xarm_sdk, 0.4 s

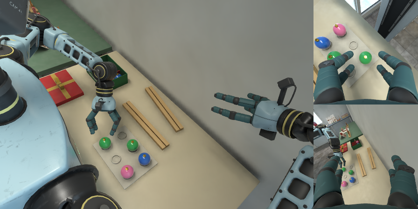R 520 -197 355, 14 88 -45, 91 -29 -30, 112, tips 19 -66 131, 19 66 131, -19 66 131, -19 -66 131. L 252 104 99, -37 -42 -83, -75 67 0, 55, tips 19 36 131, 19 -35 131, -19 -36 131, -19 35 131. Base. Camera 103 -323 743, 46 48 -75, 77 -63 7
right.set_servo_cartesian([520.4, -197.2, 355.3, -146.8, -57.1, 43.3])
right.set_gripper_position(850)
right.move_thumb(18.6, -65.9, 131.1)
right.move_index(18.6, 65.7, 131.2)
right.move_middle(-18.6, 65.7, 131.2)
right.move_ring(-18.6, -65.7, 131.2)
left.set_servo_cartesian([252.0, 104.3, 98.7, -179.8, -34.4, -131.9])
left.set_gripper_position(417)
left.move_thumb(18.6, 35.8, 131.3)
left.move_index(18.6, -35.2, 130.7)
left.move_middle(-18.6, -36.0, 131.3)
left.move_ring(-18.6, 35.5, 131.2)
base.move(0.0, 0.0, 0.0)

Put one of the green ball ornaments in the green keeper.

right.set_servo_cartesian([520.4, -197.4, 355.2, -146.8, -57.0, 43.3])
left.set_servo_cartesian([245.0, 96.5, 82.1, -179.8, -34.4, -131.9])
left.move_index(18.6, -35.5, 130.7)
left.move_middle(-18.6, -36.4, 131.3)
left.move_ring(-18.6, 34.8, 130.7)
base.move(-0.2, -0.1, 0.0)
